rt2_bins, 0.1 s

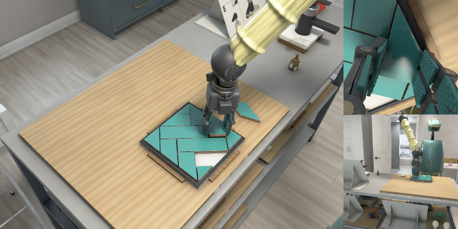R 574 -162 930, 0 1 -100, -69 -73 0, 46. Base. Camera 244 398 1675, 45 -49 -74, -72 -69 2

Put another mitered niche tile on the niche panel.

0 128 128 126 128 128 128 174 128 128 128
